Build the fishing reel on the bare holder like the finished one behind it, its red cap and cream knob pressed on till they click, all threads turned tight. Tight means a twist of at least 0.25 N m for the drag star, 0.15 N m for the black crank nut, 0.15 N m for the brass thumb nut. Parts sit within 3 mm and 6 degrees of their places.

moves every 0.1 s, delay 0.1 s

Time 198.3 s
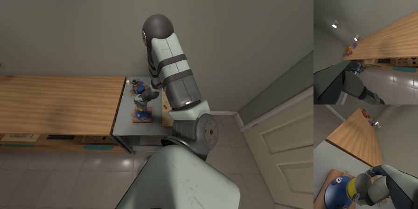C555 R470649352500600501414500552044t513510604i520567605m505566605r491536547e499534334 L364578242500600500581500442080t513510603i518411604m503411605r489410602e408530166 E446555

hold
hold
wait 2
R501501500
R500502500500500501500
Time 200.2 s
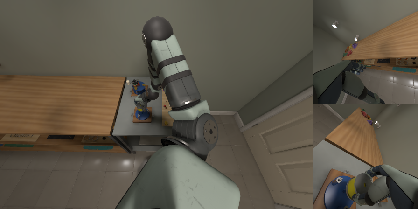C555 R469651352499600500415499552044t513509605i520567605m505566605r491536547e499536335 L364578242500600500581500442080t513510603i518411604m503411605r489410602e409530166 E446555

R501504499
R501504499
R501503499
hold
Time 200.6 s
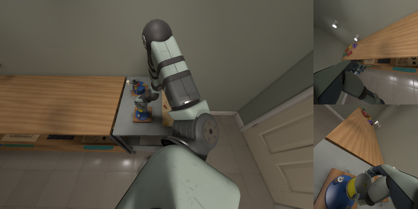C555 R470653352499600500415499552044t513509605i520567605m505566605r491536547e498537336 L364578242500600500581500442080t513510603i518411604m503411605r489410602e409530166 E446555

hold
hold
R501504500
R501509500
R501516499
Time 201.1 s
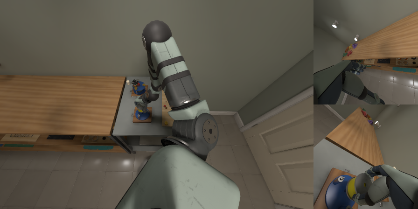C555 R469654352499600501415499552044t513509605i520567605m505566605r491536547e498539337 L364578242500600500581500442080t513510603i518411604m503411605r489410602e409530166 E446555

R501522499
R501526500
R501525500
R501520499
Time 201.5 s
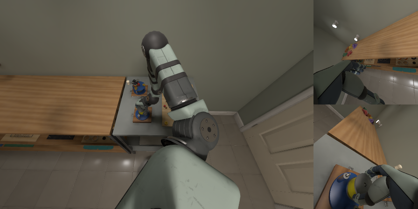C555 R470663352500600500415499552044t513509605i520567605m505566605r491536547e497547340 L364578242500600500581500442080t513510603i518411604m503411605r489410602e409530166 E446555

R501514499
R501507499501500501500
hold
hold
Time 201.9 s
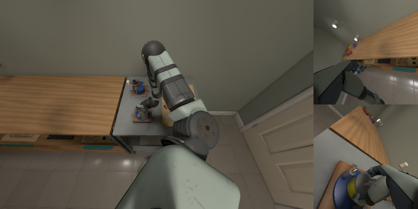C555 R469669352499600501415498552044t513509604i520567605m505565605r491536547e496554342 L364578242500600500581500442080t513510603i518411604m503411605r489410602e409530166 E446555

hold
Rt501509499i499495500m499496499
Rt500503500i500498500m500499500
Rt500499500i500501500m500501500
hold
Rt500499500i500501500m500501500
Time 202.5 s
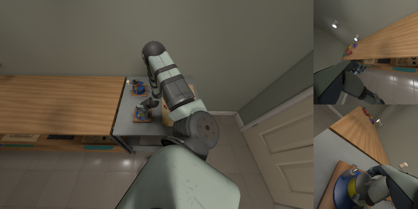C555 R469669353499600501415498552046t513508604i520568605m505567605r491536547e496554343 L364578242500600500581500442080t513510603i518411604m503411605r489410602e408530166 E446555

Rt500499500i500501500m500501500
Rt500497500i500503500m500503500
Rt500494500i500507500m500508500r500499502
Rt500495500r501498505
Rt500498500r501498505
Rr500499505
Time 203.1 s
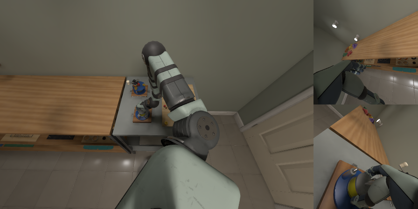C555 R470669352499600501415498552058t513503605i521574605m505574605r491535549e496554343 L364578242500600500581500442080t513510603i518411604m503411605r489410602e409530166 E446555

Rr500500504
Ri499500500
Rr500500502
hold
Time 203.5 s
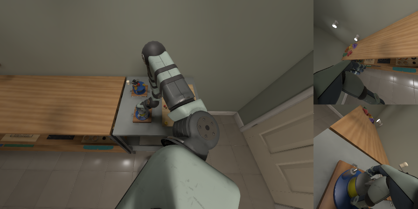C555 R470669352499600501415498552060t512503604i520575605m505575605r492534555e496554343 L364578242500600500581500442080t513510603i518411604m503411605r489410602e409530166 E446555

hold
R501497500
R501493500
R501485499
R500478499
R500475499
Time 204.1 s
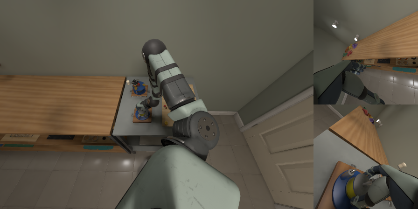C555 R470667352499600501415498552060t512503604i520575605m505575605r492534555e496551342 L364578242500600500581500442080t513510603i518411604m503411605r489410602e409530166 E446555

R501476499
R501481499
R501488500
R501494500
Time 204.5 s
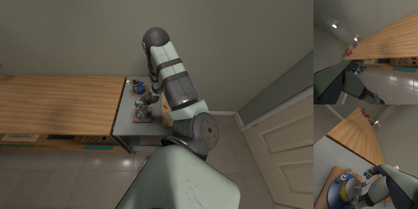C555 R470657352499600501415498552060t512503604i520575605m505575605r492534555e498542339 L364578242500600500581500442080t513510603i518411604m503411605r489410602e409530166 E446555

hold
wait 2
Ri500501500
Rt500497500i498504500m499491499
Rt500492500i496509500m499472485
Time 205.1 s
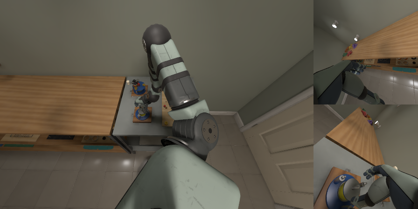C555 R470656352499600501415498552060t512503604i520576605m505575605r492534555e498541338 L364578242500600500581500442080t513510603i518411604m503411605r489410602e409530166 E446555

Rt500489499i494511499m500466469
Rt500490499i495509499m501473465
Rm501488476
hold
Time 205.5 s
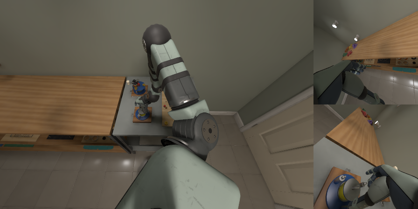C555 R470656352499600501415498552059t512492604i514588604m505540577r492534555e498541338 L364578242500600500581500442080t513510603i518411604m503411605r489410602e409530166 E446555

Rm500499494
Rm500500496
hold
hold
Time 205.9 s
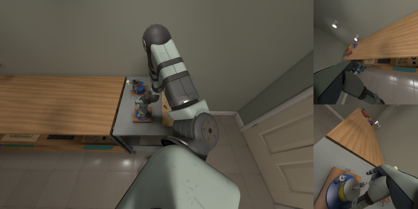C555 R470656352499600501415498552059t512490603i513587604m505536564r492534555e498541338 L364578242500600500581500442080t513510603i518411604m503411605r489410602e409530166 E446555

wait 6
R504500501t500507501i500496501
R510500505500501500500t500510498i499493499
R522500511500503500500t500512493i500491495
R533499518500505501500t500511488i500491490
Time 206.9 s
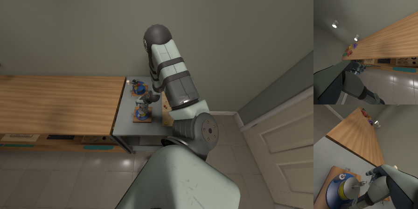C555 R471656353499600501415499553051t513496604i513583606m505536563r492534555e500541339 L364578242500600500581500442080t513510603i518411604m503411605r489410602e409530166 E446555

R542500523500507501500t500511488i500491487
R547501525501507501500t500510493i500491491
R549501526501507501500t501511497i501491496
R549501527501507501500t501510499i501491499
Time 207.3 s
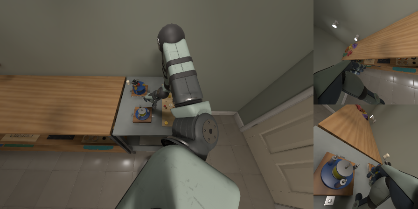C555 R487656362498600502420497560029t513511591i513569593m505536563r492534555e512542343 L364578242500600500581500442080t513510603i518411604m503411605r489410602e408530166 E446555

R549502527501508500500t501509500i501490500
R549503526501508500500t500499499i500499499m500500499
R549503526501508501500t500500499i500498498m500500498r500500498
R549503526501507501500t500495500i501497500m500501500r500501500
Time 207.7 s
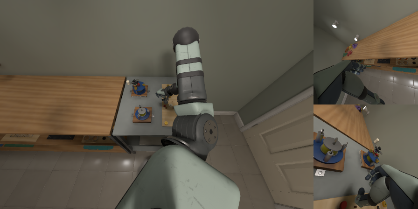C555 R507657374498600503427496568015t514520591i514559592m505536563r492534555e525546346 L363578242500600500581500442080t513510603i518411604m503411605r489410602e408530166 E446555

R549503526501507501500t500501500r500500501
R548503526501508501500t500504500i500497501m500500501r500500501
R548502526501508500500
R548502527501508500500t501502500
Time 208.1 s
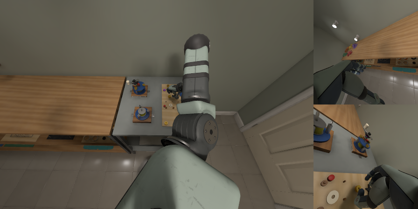C555 R527659385496600504435494575015t514519590i515556592m505537563r492534556e536551347 L363578242500600500581500442080t513510603i518411604m503411605r489410602e408530166 E446555

R548502526501507500500t500501500i500497499m500500499r500500499
R547504525501507501500t500499500i500500499m500500499r501500500
R542506522501507501500i500499500m500501500r500500501
R533509517501506500500t500501500i500501500m500500501r500500501
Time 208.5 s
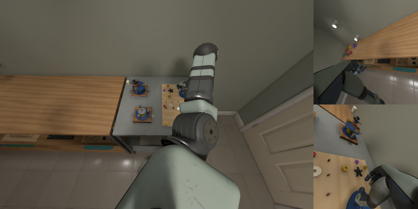C555 R547660397496600505443494582011t514522590i515555591m505537562r492534555e547559347 L363578242500600500581500442080t513510603i518411604m503411605r489410602e408530166 E446555

R520511510
R509510504
R502505500
hold
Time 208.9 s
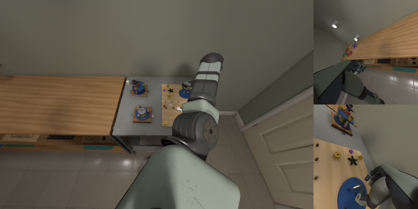C555 R557665402496600506447493585011t514523590i515556591m505537563r492534556e554566345 L363578242500600500581500442080t513510603i518411604m503411605r489410602e408530166 E446555

hold
R500499499
hold
hold
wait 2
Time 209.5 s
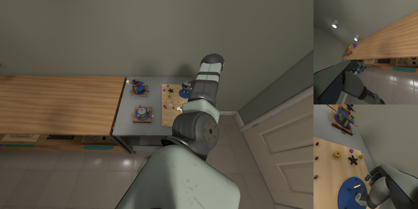C555 R557665402496600506447493585011t514523590i515556591m505537563r492534556e555567345 L363578242500600500581500442080t513510603i518411604m503411605r489410602e408530166 E446555

hold
hold
hold
R499498498
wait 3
R500502499
R500507498
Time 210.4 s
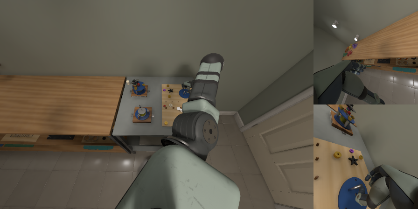C555 R556665402496600506447493585011t514523590i515556591m505537563r492534556e554566345 L363578242500600500581500442080t513510603i518411604m503411605r489410602e408530166 E446555

R500514498
R500520498
R499522498
R500521499
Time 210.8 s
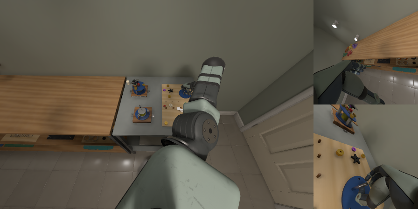C555 R556671402496600506447493585011t514523590i515556591m505536563r492534556e558571344 L363578242500600500581500442080t513510603i518411604m503411605r489410602e408530166 E446555

R500517499
R501512498
R500506498501500500500
hold
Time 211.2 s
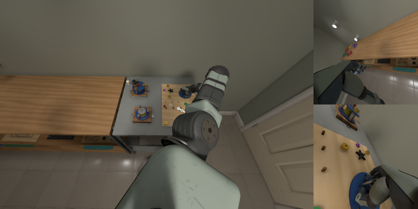C555 R556679402496600506447493585011t514523590i515556591m505537563r492534556e564578340 L363578242500600500581500442080t513510603i518411604m503411605r489410602e408530166 E446555

hold
hold
Rt500503500i500497500
Rt500505500i500496500
Ri500496500
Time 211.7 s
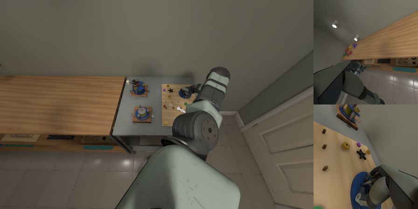C555 R556680402496600507447493585010t514523590i515555591m505536563r492534556e565578339 L363578242500600500582500442080t513510603i518411604m503411605r489410602e408530166 E446555

Ri500496500
Ri500496500
Rt500501500i500495500
Rt500502500i500495500
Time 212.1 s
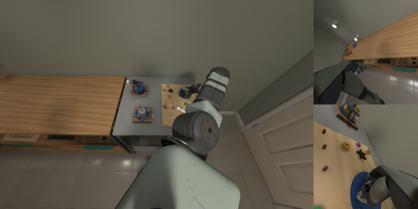C555 R556679402496600507447493585003t514528590i515550591m505536563r492534556e565578340 L363578242500600500581500442080t513510603i518411604m503411605r489410602e408530166 E446555

Rt500503500i500495500
Rt500499500i500495500
Rt500500499i500499499r500500499
Rt501503498i501497498m500500498r500500498
Rt501506497i501497497m500500497r500500497
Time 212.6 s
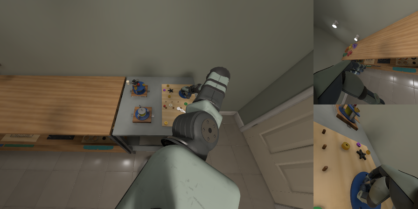C555 R556679402496600507447493585000t514528590i516545592m505536562r492534555e565578339 L363578242500600500581500442080t513510603i518411604m503411605r489410602e408530166 E446555

Rt501505498
Rt501505499i501496498m500500497r500500498
R500498499r500500498
Rm500500497r500500498
Rr500500498
R500496499
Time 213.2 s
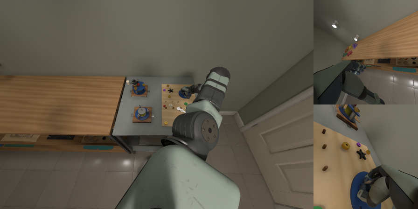C555 R556679402496600507447493585000t515530590i517545592m505537558r492534552e565578340 L363578242500600500581500442080t513510603i518411604m503411605r489410602e408530166 E446555

R500493499m500500497r500500498
R500490499
R500488498
R500487499m500501498r500501498
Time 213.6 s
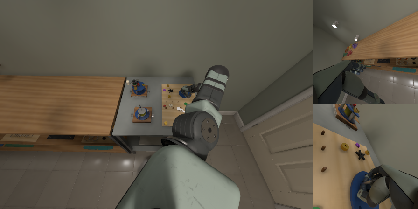C555 R556678402496600506447493585000t515530590i517545592m505537555r492534549e563576341 L363578242500600500582500442080t513510603i518411604m503411605r489410602e408530166 E446555

R500487499
R500487499
R500488498
R500491498i500495497r500501499
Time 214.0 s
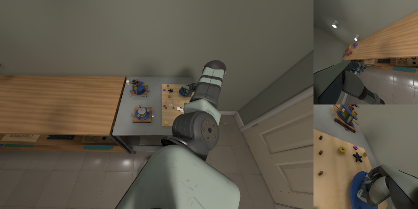C555 R556673402496600506447493585000t515530590i517546592m505538553r492535548e559572343 L363578242500600500581500442080t513510603i518411604m503411605r489410602e408530166 E446555

R501494499
R501497499
hold
hold
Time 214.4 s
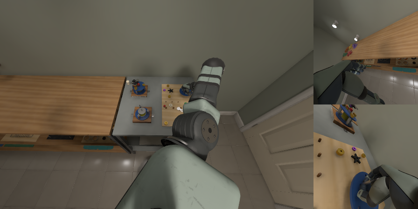C555 R556671402496600506447492585000t515530591i516545592m505538553r492536547e557571344 L363578242500600500581500442080t513510603i518411604m503411605r489410602e408530166 E446555

hold
hold
hold
hold
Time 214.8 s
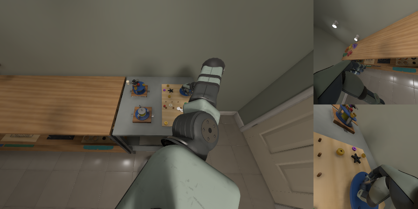C555 R556671402496600506447493585000t515530591i516545592m505538553r492536547e557571344 L363578242500600500581500442080t513510603i518411604m503411605r489410602e408530166 E446555

R499495498
R495490496500501500500
R485485492501504500500
R475483487501506500500e476473507
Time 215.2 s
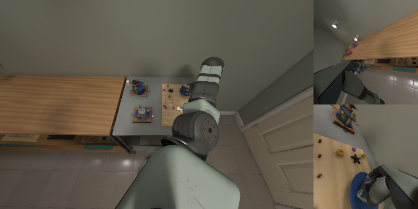C555 R555669401496600506448493585000t515530591i516545592m505538553r492536547e555569345 L363578242500600500581500442080t513510603i518411604m503411605r489410602e408530166 E446555

R464484481501508500500
R457486476501510499500
R454488473501511499500
R453488473501511499500
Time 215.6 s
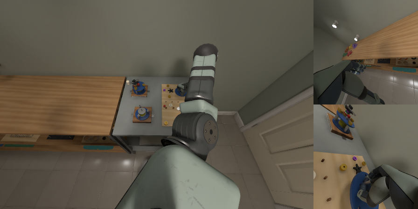C555 R542664394497600508458491590000t515530591i516545592m505538553r492536547e543557347 L363578242500600500582500442080t513510603i518411604m503411605r489410602e408530166 E446555

R453488473501511499500
R453488473501511499500e472477495
R453489473500512499500
R452489474500512499500
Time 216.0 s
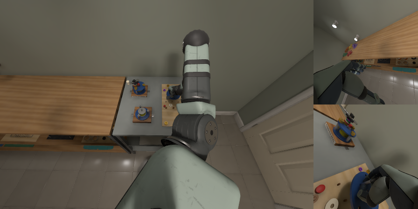C555 R522659384500600510473490596000t515530591i516545592m505538553r492536547e531546346 L363578242500600500581500442080t513510603i518411604m503411605r489410602e408530166 E446555

R453488474501511499500
R454488474501511499500
R454488475501512499500
R453489475501512498500
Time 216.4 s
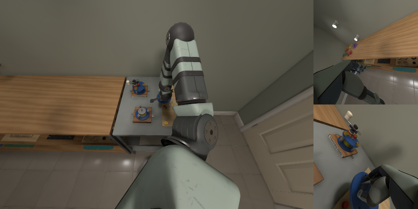C555 R502655373502599510489490599000t515530591i516545592m505538553r492536547e514541343 L363578242500600500582500442080t513510603i518411604m503411605r489410602e408530166 E446555

R453490474501512498500
R453491474501512499500
R454493475501512499500
R455496476501512499500
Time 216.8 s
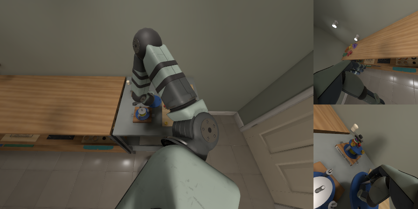C555 R483652363506599510505489599000t515530591i516545592m505538553r492536547e489542333 L364578242500600500582500442080t513510603i518411604m503411605r489410602e409530166 E446555

R460500479501511499500
R467504482501508500500
R480507489500505500500t499504497
R491508495
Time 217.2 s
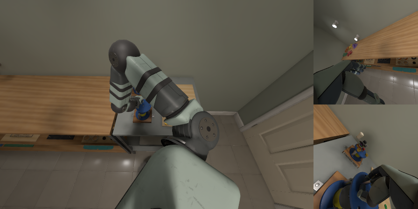C555 R465652354508599511520488597000t515530591i516545592m505538553r492536547e474546323 L364578242500600500582500442080t513510603i518411604m503411605r489410602e409530166 E446555

R499505499500501500500
hold
hold
hold
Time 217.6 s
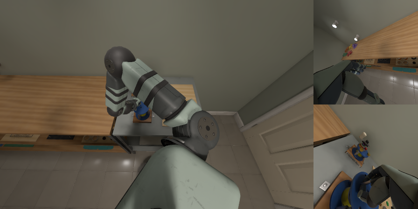C555 R463654352509599510522488597000t514529590i516545592m505538553r492536547e471548321 L364578242500600500581500442080t513510603i518411604m503411605r489410602e409530166 E446555

hold
hold
hold
R502500501
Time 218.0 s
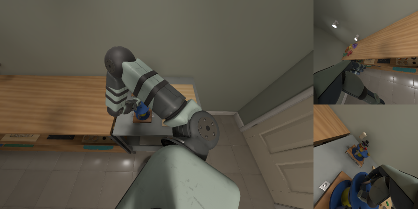C555 R463654353509599510522488597000t514529590i516545592m505538553r492536547e471548321 L364578242500600500581500442080t513510603i518411604m503411605r489410602e409530166 E446555

hold
hold
hold
hold
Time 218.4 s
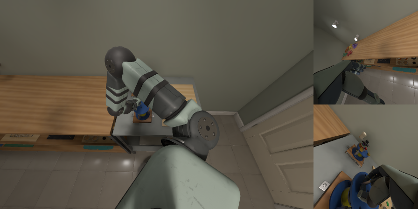C555 R463654353508599510522488597000t514529590i516545592m505538553r492536547e471549321 L364578242500600500581500442080t513510603i518411604m503411605r489410602e409530166 E446555

hold
hold
R502501500500501500500
R502504499501502500500
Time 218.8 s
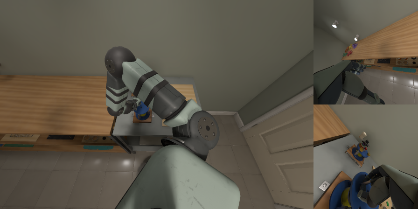C555 R463654353508599510522488597000t514529590i516545592m505538553r492536547e471549321 L364578242500600500581500442080t513510603i518411604m503411605r489410602e409530166 E446555

R502505499501502500500
R501505500
R501504500
R502504500
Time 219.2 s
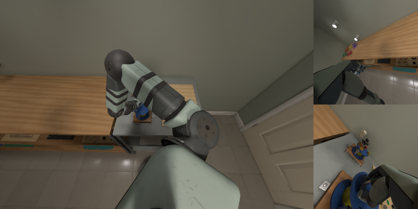C555 R463657353509599511524487596000t514529590i516545592m505538553r492536547e470551321 L364578242500600500581500442080t513510603i518411604m503411605r489410602e409530166 E446555

R502503500
R501503500
hold
hold
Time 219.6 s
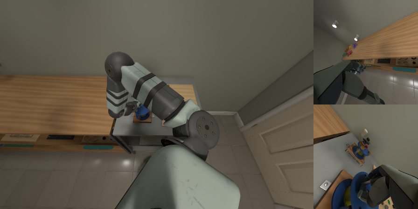C555 R463659353509599511524487596000t514529590i516545592m505538553r492536547e470553321 L364578242500600500581500442080t513510603i518411604m503411605r489410602e409530166 E446555

hold
hold
hold
hold
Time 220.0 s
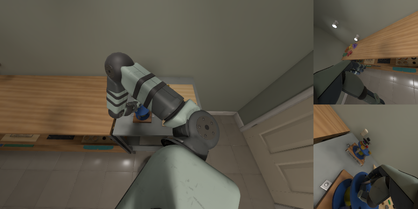C555 R463659353509599511524487596000t514529590i516545592m505538553r492536547e470553321 L364578242500600500581500442080t513510603i518411604m503411605r489410602e409530166 E446555

R502499499500501500500
hold
R501501499
R501503500
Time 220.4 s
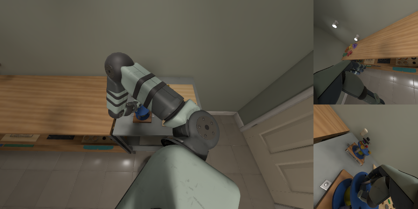C555 R463659353509599511525487596000t514529590i516545592m505538553r492536547e469553321 L364578242500600500581500442080t513510603i518411604m503411605r489410602e409530166 E446555

R501504500
R501503500
R502503499
R502503499
